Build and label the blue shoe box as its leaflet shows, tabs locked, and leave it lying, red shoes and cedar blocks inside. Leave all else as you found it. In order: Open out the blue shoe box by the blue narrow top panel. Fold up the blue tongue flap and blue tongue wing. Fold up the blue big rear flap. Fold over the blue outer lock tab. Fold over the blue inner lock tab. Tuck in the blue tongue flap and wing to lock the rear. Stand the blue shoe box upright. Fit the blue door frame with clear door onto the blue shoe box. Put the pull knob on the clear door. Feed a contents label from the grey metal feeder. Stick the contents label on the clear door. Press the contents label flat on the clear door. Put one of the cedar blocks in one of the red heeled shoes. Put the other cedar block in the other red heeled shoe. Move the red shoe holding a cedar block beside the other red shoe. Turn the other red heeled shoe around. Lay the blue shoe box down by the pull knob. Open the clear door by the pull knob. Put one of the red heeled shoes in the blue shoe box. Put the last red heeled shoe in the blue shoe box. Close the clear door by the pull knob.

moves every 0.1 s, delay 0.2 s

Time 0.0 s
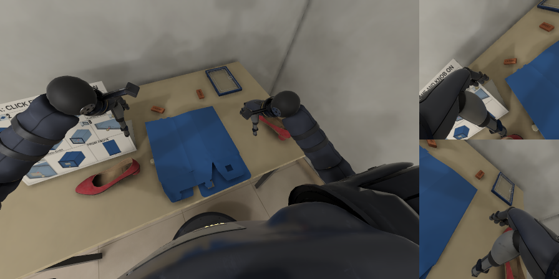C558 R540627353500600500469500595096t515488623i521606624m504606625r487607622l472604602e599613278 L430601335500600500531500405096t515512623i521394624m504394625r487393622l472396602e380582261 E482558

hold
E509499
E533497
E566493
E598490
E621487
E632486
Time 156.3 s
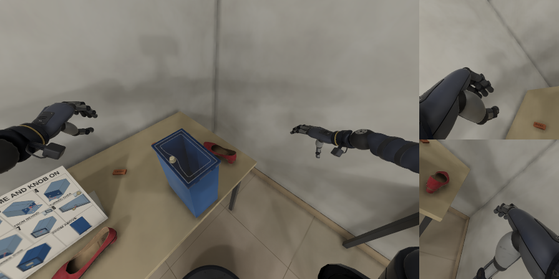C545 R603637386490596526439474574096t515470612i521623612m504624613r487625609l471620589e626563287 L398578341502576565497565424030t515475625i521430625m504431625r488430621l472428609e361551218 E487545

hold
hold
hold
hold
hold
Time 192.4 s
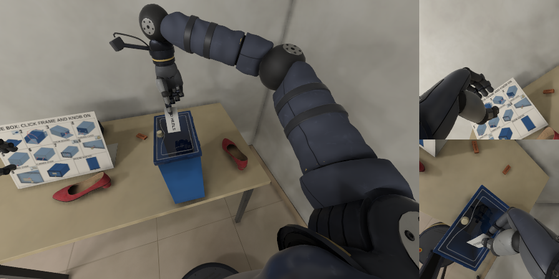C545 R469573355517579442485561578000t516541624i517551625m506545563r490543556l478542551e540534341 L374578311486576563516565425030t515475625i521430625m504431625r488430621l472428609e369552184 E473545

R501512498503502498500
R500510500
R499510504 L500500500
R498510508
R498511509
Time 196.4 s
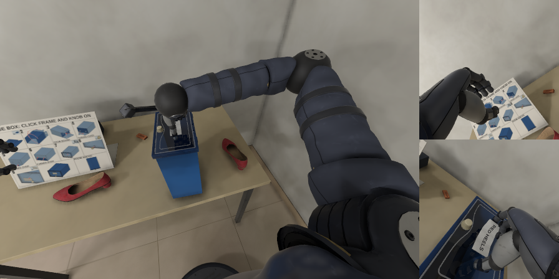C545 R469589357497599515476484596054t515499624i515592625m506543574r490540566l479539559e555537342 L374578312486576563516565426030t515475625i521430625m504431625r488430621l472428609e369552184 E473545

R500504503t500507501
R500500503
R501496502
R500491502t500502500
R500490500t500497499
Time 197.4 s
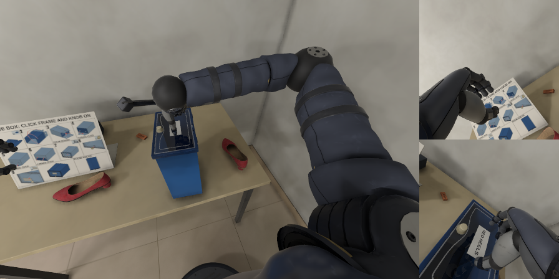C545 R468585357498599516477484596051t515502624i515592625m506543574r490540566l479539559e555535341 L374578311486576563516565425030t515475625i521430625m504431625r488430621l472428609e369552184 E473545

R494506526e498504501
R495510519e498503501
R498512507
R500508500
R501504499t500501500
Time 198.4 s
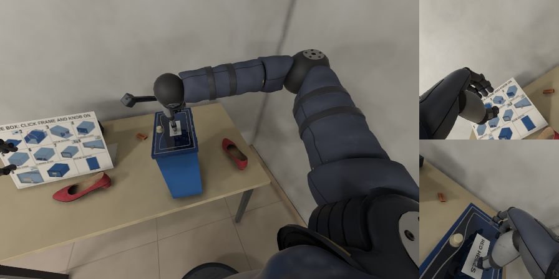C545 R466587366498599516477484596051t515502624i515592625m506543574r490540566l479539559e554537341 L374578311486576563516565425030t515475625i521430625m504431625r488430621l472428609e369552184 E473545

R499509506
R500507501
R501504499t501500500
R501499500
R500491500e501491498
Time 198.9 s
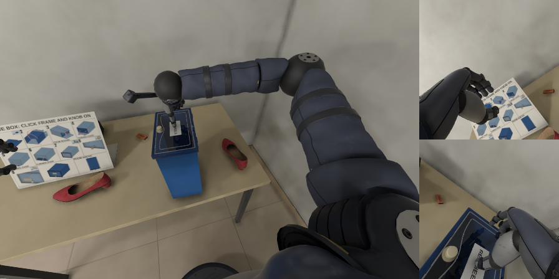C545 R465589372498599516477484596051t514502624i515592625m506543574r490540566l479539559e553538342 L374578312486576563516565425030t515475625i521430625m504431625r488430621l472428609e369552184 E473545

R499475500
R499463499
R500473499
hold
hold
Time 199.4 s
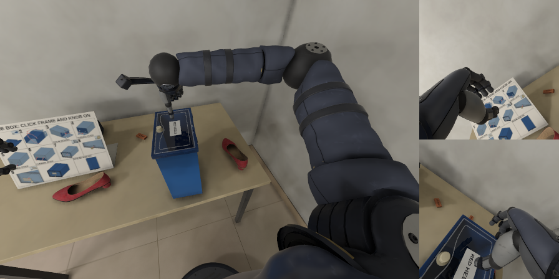C545 R465577372498599516476484596051t515502624i515592625m506543574r490540566l479539559e553533341 L374578311486576563516565425030t515475625i521430625m504431625r488430621l472428609e369552184 E473545

R500501501
hold
hold
hold
R500500499
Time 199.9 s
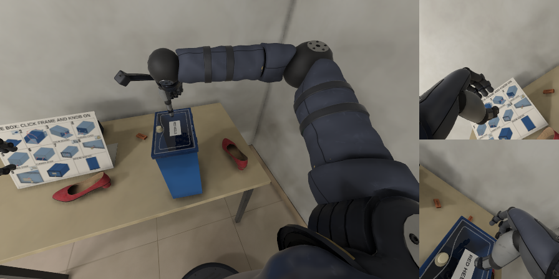C545 R465577372498599516477484596051t515502624i515592625m506543574r490540566l479539559e553532340 L374578311486576563516565425030t515475625i521430625m504431625r488430621l472428609e369552184 E473545

hold
hold
hold
R499515509
R498530518
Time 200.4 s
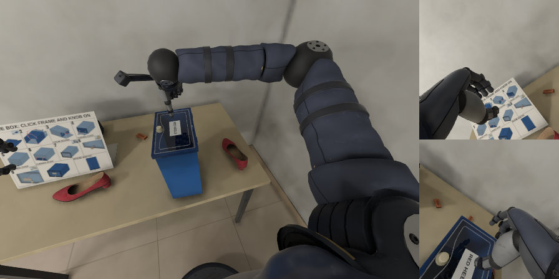C545 R465577371498599516477484596051t515502624i515592625m506543574r490540566l479539559e553532340 L374578311486576563516565425030t515475625i521430625m504431625r488430621l472428609e369552184 E473545

R498531516
R499523510e498509502
R500512503
R501503499
R500497500
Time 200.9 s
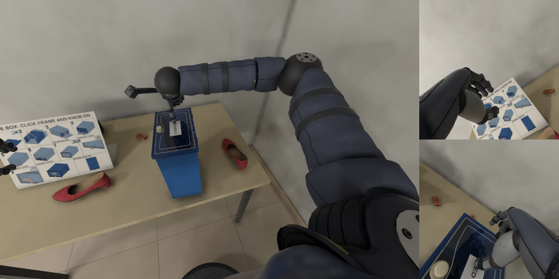C545 R464588377498599516477484596053t514500624i515592625m506543574r490540566l479539559e552538341 L374578311486576563516565425030t515475625i521430625m504431625r488430621l472428609e369552184 E473545

R500489501
R499474501
R500464499
R500474498
Re500493498
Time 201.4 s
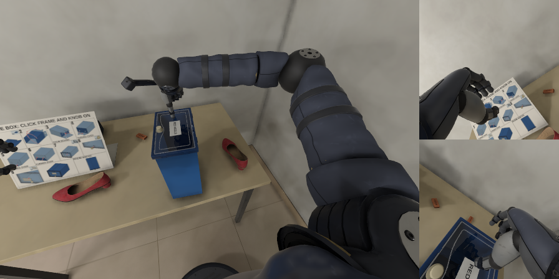C545 R464581378498599516477484596051t515502624i515592625m506543574r490540566l479539559e552536341 L374578311486576563516564425030t515475625i521430625m504431625r488430621l472428609e369552183 E473545

hold
hold
hold
hold
R518499512498501500500t500494500i500506500 L500483499
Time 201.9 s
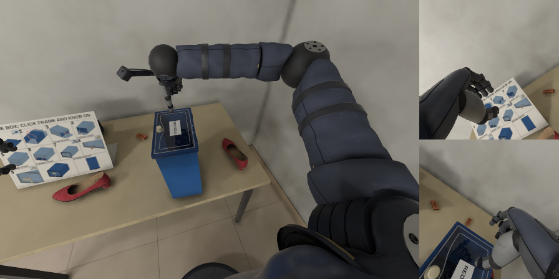C545 R464576378498599516477484596051t515502624i515592625m506543574r490540566l479539559e552533340 L374578311486576563516565425030t515475625i521430625m504431625r488430621l472428609e369552184 E473545

R535500525497503500500 L500467500
R544500530497504500500 L502461501
R544501530496504500500e528503496 L502464501
R542504529496505499500e526503495 L500478500
R539509528497504499500e523507496 L498493500
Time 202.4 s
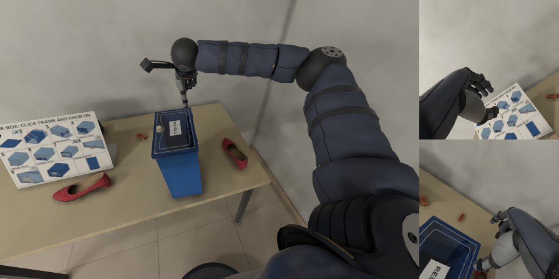C545 R478576388499599512481488597060t515496624i515598625m506543574r490540566l479539559e561535340 L374564311486576563516565425030t515475625i521430625m504431625r488430621l472428609e369550184 E473545

R535520525497504500500e520512497
R532529523497504500500e516514498 L500500500
R528537520496504500500e511515499
R523541517497505500500
R520544514497505500500
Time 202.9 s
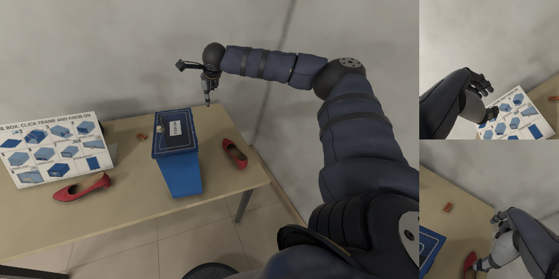C545 R498587402500600505489495599060t515495624i515598625m506543574r490540566l479539559e573540338 L374561312486576563516565425030t515475625i521430625m504431625r488430621l472428609e369549184 E473545

R518541513497504500500
R512525508
hold
hold
hold
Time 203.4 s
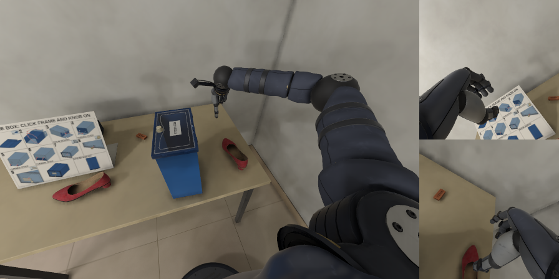C545 R507606408500600500495500600060t515496624i515598625m506543574r490540566l479539559e576548338 L374561311486576563516565425030t515475625i521430625m504431625r488430621l472428609e369549184 E473545

R499499500
hold
L500500501
L500500501
hold
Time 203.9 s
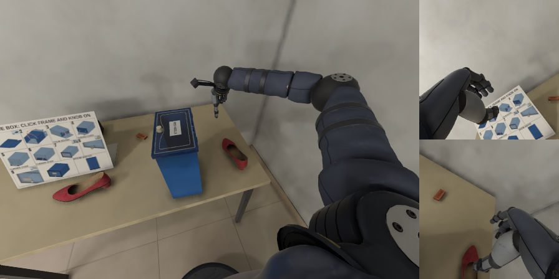C545 R507605408500600500495500600060t515496624i515598625m506543574r490540566l479539559e576548338 L374561312486576563516565425030t515475625i521430625m504431625r488430621l472428609e369549184 E473545

hold
B504500500
B515500499
B531500497
B544500495
B552500494
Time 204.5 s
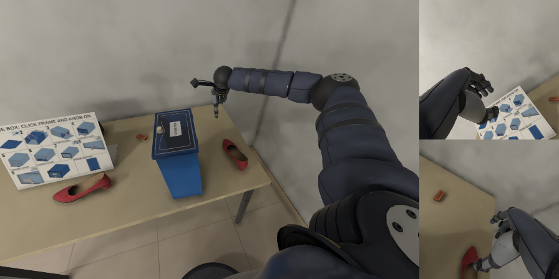C545 R507605408500600501495499600060t515496624i515598625m506543574r490540566l479539559e575548340 L373560312486576564516565426030t515475625i521430625m504431625r488430621l472428609e368549186 E473545

B553500493
B549499494
B539500495
B525500499
L501498496500500500500 B511500502
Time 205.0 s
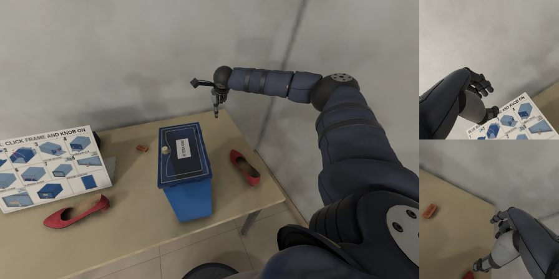C545 R507606407500600500495500600060t515496624i515598625m506543574r490540566l479539559e577548337 L374561312486577563516564425030t515475625i521430625m504431625r488430621l472428609e370549183 E473545

B509500512
B519500530
R497500500 L499500499 B531501547
B537502554
B535501551
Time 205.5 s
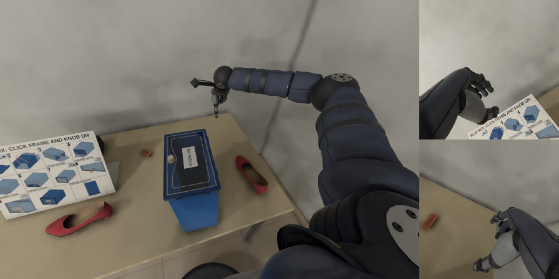C545 R506604408499600501495499600060t515495624i515598625m506543574r490540566l479539559e574549340 L373560312486576563516565426030t515475625i521430625m504431625r488430621l472428609e367549186 E473545

L498501500 B527501537
B514500520
R506495494
R508497495 L507495495
hold
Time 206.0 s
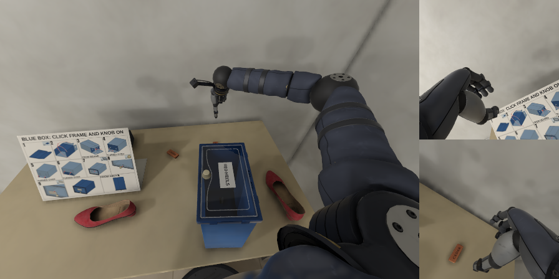C545 R507606407501600500495500600060t515496624i515598625m506543574r490540566l479539559e577548336 L374562311487577562517564425030t515475625i521430625m504431625r488430621l472428609e371549182 E473545

hold
R496502503
hold
hold
hold
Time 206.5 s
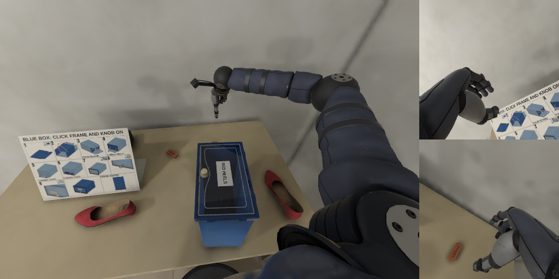C545 R507606407500600500495500600060t515496624i515598625m506543574r490540566l479539559e576548338 L374561312487577563516564425030t515475625i521430625m504431625r488430621l472428609e369549184 E473545

hold
hold
hold
hold
hold
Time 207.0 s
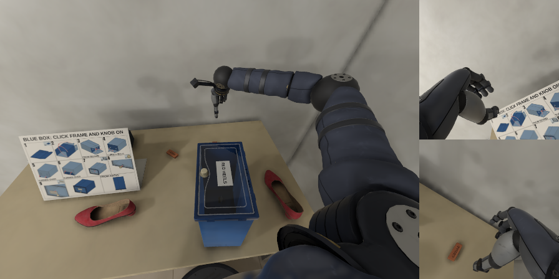C545 R507605408500600500495500600060t515496624i515598625m506543574r490540566l479539559e576548338 L374561312486577563516564425030t515475625i521430625m504431625r488430621l472428609e369549184 E473545

hold
R500503500
R500520500
R500537500
R501546500
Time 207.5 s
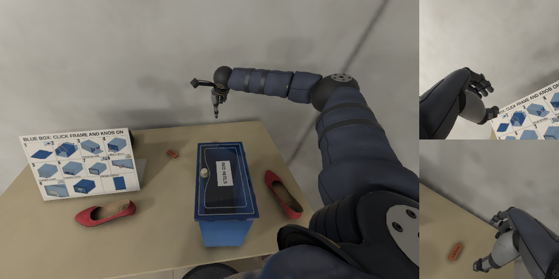C545 R507606408500600500495500600060t515496624i515598625m506543574r490540566l479539559e576549338 L374561312486577563516564425030t515475625i521430625m504431625r488430621l472428609e369549185 E473545

R501546500e494517502
R502546500e493516502
R501545500500501500500e491518502
R501545499e491521501
R500545499e489521501
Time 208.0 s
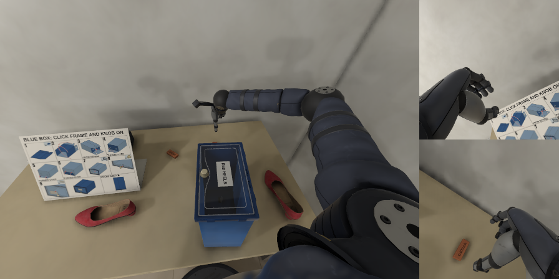C545 R507629408500600500495500600060t515496624i515598625m506543574r490540566l479539559e573558339 L374561312486577563516564425030t515475625i521430625m504431625r488430621l472428609e369549184 E473545

R501546500e487521501
R501542500
R501525499
R500507500
hold
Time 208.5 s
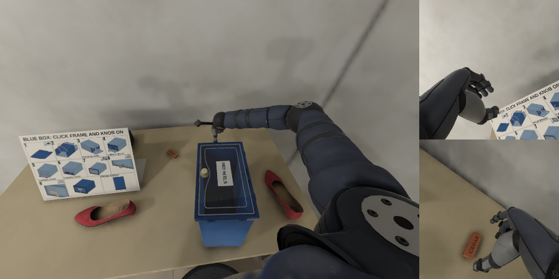C545 R508654407500600500495500600060t515496624i515598625m506543574r490540566l479539559e567569339 L374561312486577563516564425030t515475625i521430625m504431625r488430621l472428609e369549184 E473545

hold
R501518501500502500500
R501535502500503500500
R501535501500502500500
R500522501
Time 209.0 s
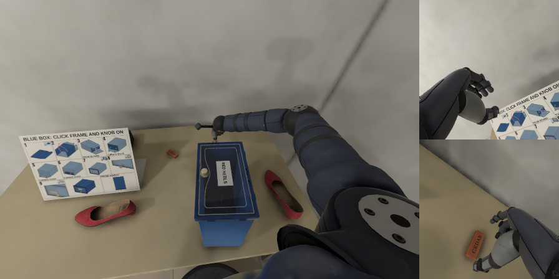C545 R508659408500600500497500600060t515496624i515598625m506543574r490540566l479539559e565572340 L374561312486577563516564425030t515475625i521430625m504431625r488430621l472428609e369549185 E473545

R500510499
R501503499
hold
hold
hold
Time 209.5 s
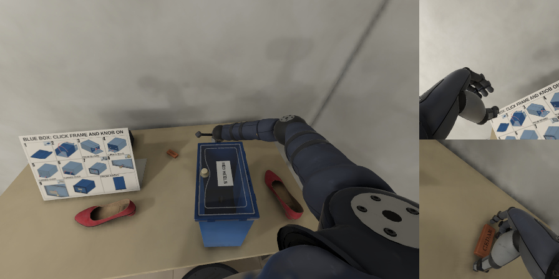C545 R508670408500600500498500600060t515495624i515598625m506543574r490540566l479539559e561579338 L374561312486577563516564425030t515475625i521430625m504431625r488430621l472428609e369549185 E473545

hold
R500499501
hold
hold
hold
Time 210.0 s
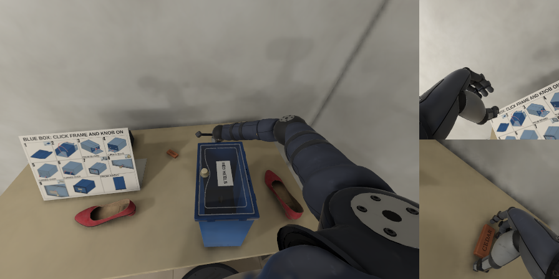C545 R508670408500600500498500600060t515495624i515598625m506543574r490540566l479539559e561579338 L374561312486577563516564425030t515475625i521430625m504431625r488430621l472428609e369549185 E473545

Rt500505500i500494500
hold
Rt500505500i500494500
Rt500505500i500494500
Rt500505500i500494500
Rt500505500i500494500
Rt500505500i500494500
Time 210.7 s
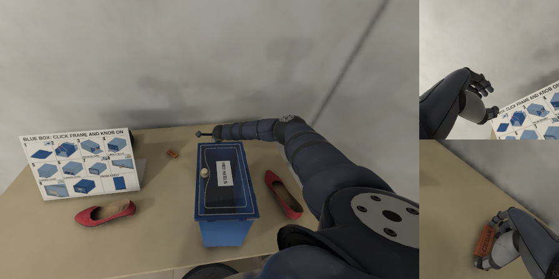C545 R508670408500600500498500600050t515502624i515590625m506543574r490540566l479539559e561579338 L374561312486577563516564425030t515475625i521430625m504431625r488430621l472428609e369549185 E473545

Rt500503500i500496500
Rt500508500i500492500m500500498r500501498l500500498
Rt500512500i500488500m500500497r500500497
Ri501488500m500500497r500500497l501500497
Rt500513500i501487500m500500497r500500497
Rt501513500m500500497r500500497l501501498
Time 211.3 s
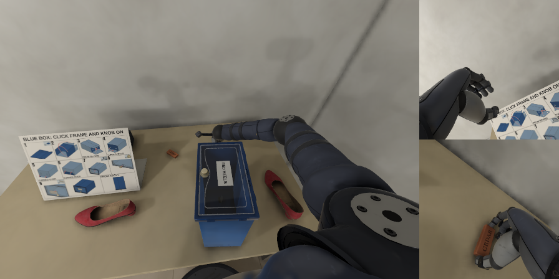C545 R508670408500600500498500600044t515505624i515586625m506543573r490540564l478539558e561579338 L374561312486577563516564425030t515475625i521430625m504431625r488430621l472428609e369549185 E473545

Rm500500497r500500497l501501498
hold
R500495500m500500497r500501497l500500498
R500487500e504490502
R500481500m500500497r500501498l500500498e506486503
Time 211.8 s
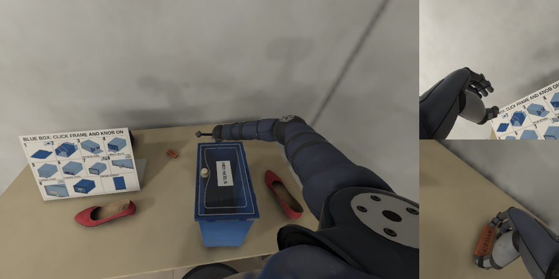C545 R508670408500600500498500600044t515505624i515585625m506543568r490540560l479540554e561579338 L374561312486577563516564425030t515475625i521430625m504431625r488430621l472428609e369549185 E473545

R500480500
R500475493498498500500m500501498r499501498l500501498
R502464483497494500500
R504458475496491500500
R504456472496490500500m500501499r500502499e532472494
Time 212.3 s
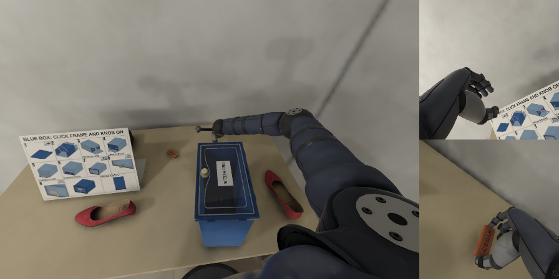C545 R508660407500600499497501600044t515505624i515585626m506544564r490541557l479541552e565572339 L374561312487577563516564425030t515475625i521430625m504431625r488430621l472428609e369549184 E473545

R503455473496490499500e528473493
R503456473495490499500e525476492
R503456473495489499500
R503456473495489499500
R503456473495490499500
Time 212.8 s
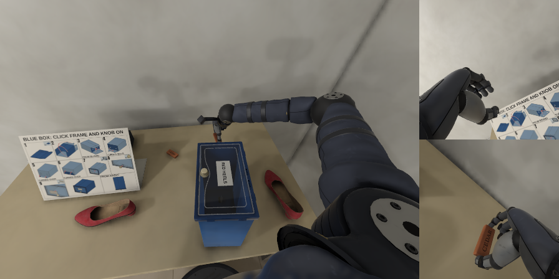C545 R510635393501600493480507598045t515505624i515585626m506545563r490543556l478541551e582558336 L374561312486577563516564425030t515475625i521430625m504431625r488430621l472428609e369549185 E473545

R503456473495490498500
R503456473496490498500
R502455473496490498500e512482491
R503455472495490498500
R503455473495490498500
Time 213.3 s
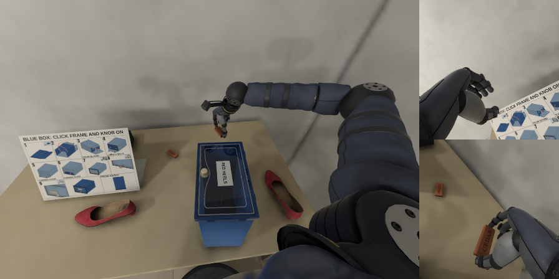C545 R512611378506599486462515591045t515505624i515585626m506545563r490543556l478541551e592550330 L374561312486577563516564425030t515475625i521430625m504431625r488430621l472428609e369549185 E473545

R502456473496490498500
R503456473496490498500
R503456473496490497500
R502456473496490497500
R501466479497492498500
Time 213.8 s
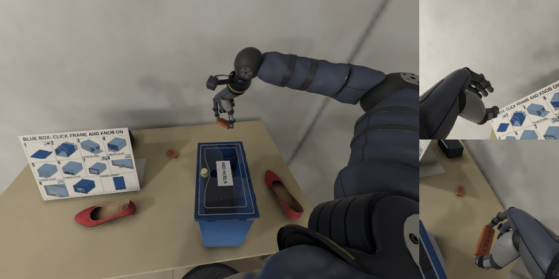C545 R513589364512598482448522582045t515505624i515585626m506545563r490543556l478541551e597542326 L374560312486577563516564425030t515475625i521430625m504431625r488430621l472428609e369549185 E473545

R500483490498496499500
hold
hold
hold
hold
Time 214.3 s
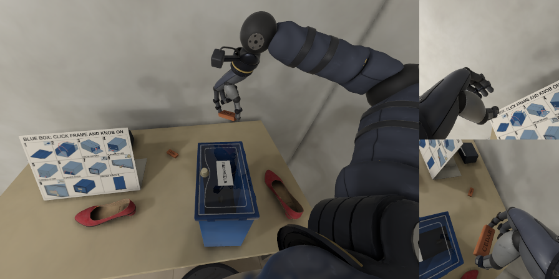C545 R514573354518596479438527574045t515505624i515585626m506545563r490543556l478541551e597538326 L374560312486577563516564425030t515475625i521430625m504431625r488430621l472428609e369549185 E473545

B500500499
B500500492
B500500480
L501500501 B500500465
R503500501 L502500502 B500500452
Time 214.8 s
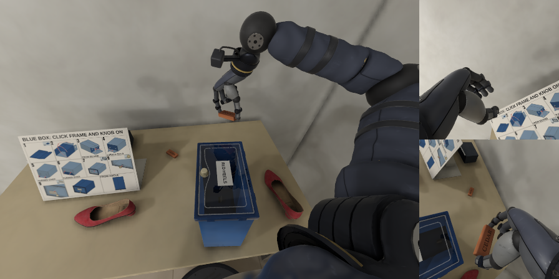C545 R514573354518596479438528574045t515505624i515585626m506545563r490543556l478541551e597538326 L374560312487577563516564425030t515475625i521430625m504431625r488430621l472428609e369549185 E473545

B500500442
R502500500 L502499501 B500500434
B500500430
B500500428
B500500430
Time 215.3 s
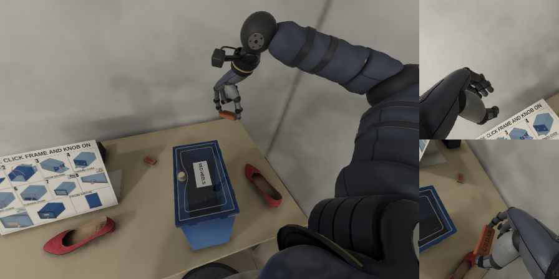C545 R515573354518596479439528574045t515505624i515585626m506545563r490543556l478541551e600539323 L374561312487577563516564425030t515475625i521430625m504431625r488430621l472428609e368548189 E473545

B499500434
B499500441
B500500451
B500500463
B500500477
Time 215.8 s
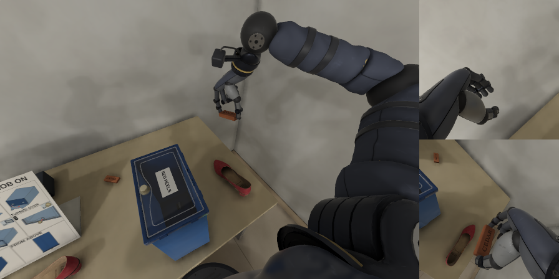C545 R515573354517596479438527574045t515505624i515585626m506545563r490543556l478541551e597539325 L374560312486577563516564425030t515475625i521430625m504431625r488430621l472428609e369548185 E473545

R498500500 L498500499
R498500499e499496500 L498500498
hold
hold
hold
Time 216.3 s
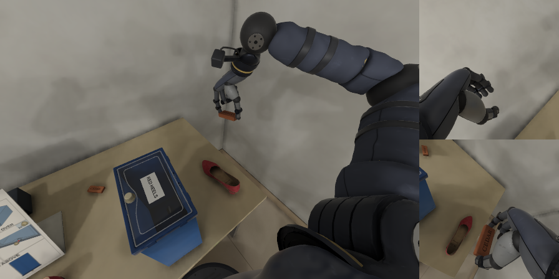C545 R514573354517596479439528574045t515505624i515585626m506545563r490543556l478541551e597538325 L373561312486577563516564425030t515475625i521430625m504431625r488430621l472428609e369549185 E473545

Rt500514500 L501500500
hold
R500499500
hold
hold
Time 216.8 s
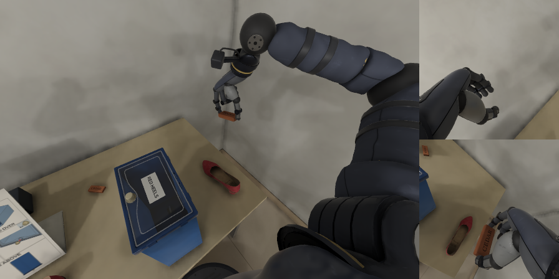C545 R514573354517596479438528574045t515505624i515585626m506545563r490543556l478541551e597538325 L373561312486577563516564425030t515475625i521430625m504431625r488430621l472428609e369549184 E473545

hold
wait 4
R500520500
R500541500
R500549500
R500548500
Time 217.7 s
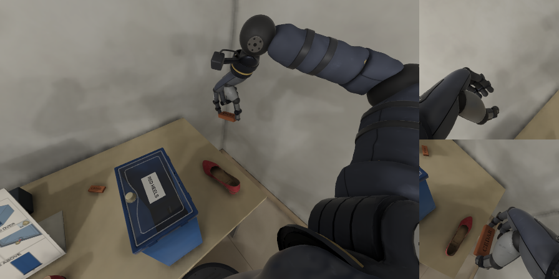C545 R514576354518596479439527574045t515505624i515585626m506545563r490543556l478541551e597539325 L374561312486577563516564425030t515475625i521430625m504431625r488430621l472428609e369549185 E473545

R500547499
R499547499e502510500
R499547499
R499547500
R499547500500499500500
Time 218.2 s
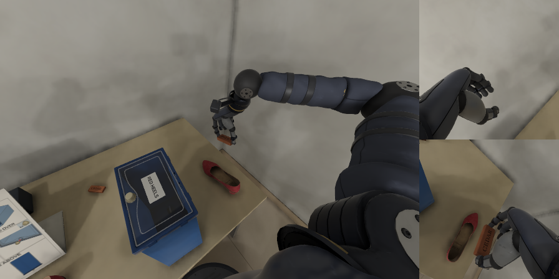C545 R514603354518596479439528574045t515505624i515585626m506545563r490543556l478541551e599547325 L374561312486577563516564425030t515475625i521430625m504431625r488430621l472428609e369549185 E473545

R500547500
R500547500
R500547500e491512506
R499547499
R499543500
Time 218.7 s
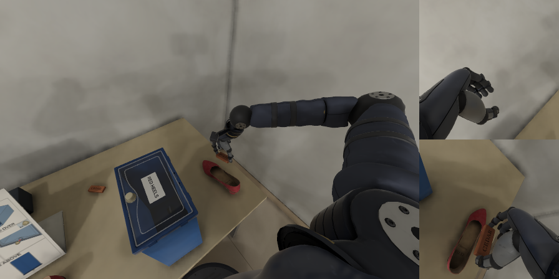C545 R514629354518596479438528573045t515505624i515585626m506545563r490543556l478541551e596555327 L374561312486577563516564425030t515475625i521430625m504431625r488430621l472428609e369549184 E473545

R500527500
hold
hold
R500499499
R500503500
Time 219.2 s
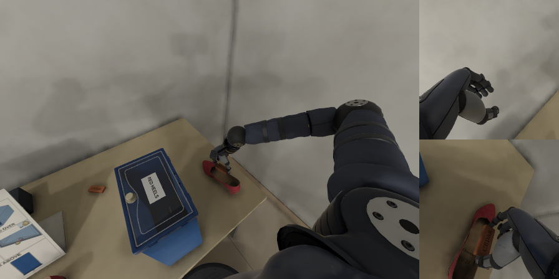C545 R514647353518596479438528573045t515505624i515585626m506545563r490543556l478541551e593561330 L374561312486577563516564425030t515475625i521430625m504431625r488430621l472428609e369549184 E473545

R501519500500499500500
R501535500
R501535499500499500500
R501526500e493509503
R501517500e494504503
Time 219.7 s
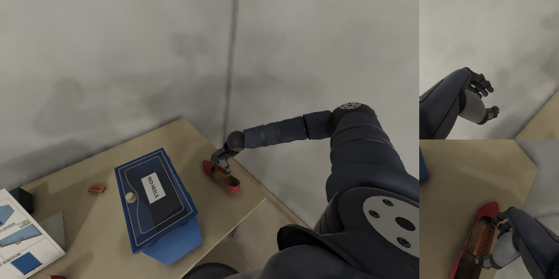C545 R514655354518596479437528573045t515505624i515585626m506545563r490543556l478541551e591564331 L374561312486577563516564425030t515475625i521430625m504431625r488430621l472428609e369549185 E473545

R500511499
R500506500
hold
hold
hold
